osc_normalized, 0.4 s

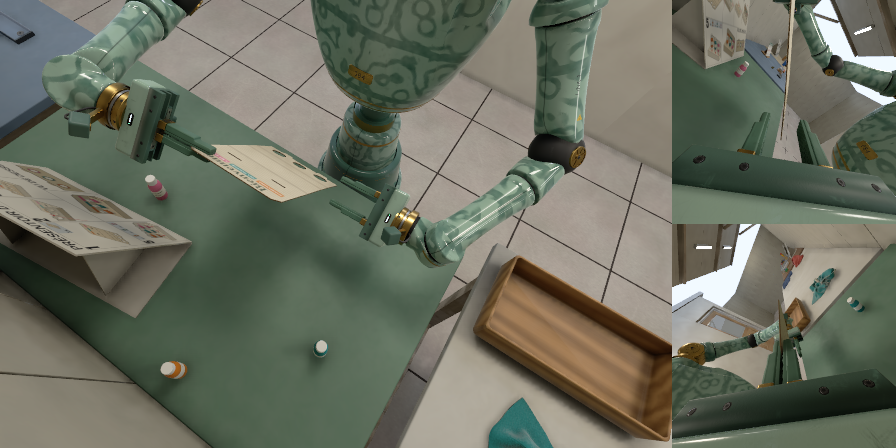R 529 -59 320, -17 97 -18, 71 0 -70, 1. L 385 113 177, 1 -100 -8, -82 -6 57, 39. Base. Camera 718 260 761, -41 -18 -89, -55 83 8

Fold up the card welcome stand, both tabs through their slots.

[0.000, 0.000, 0.000, 0.000, 0.000, 0.000, 1.00, 0.016, -0.283, -0.010, -0.122, 0.169, -0.018, 0.30, 0.000, 0.000, 0.000]
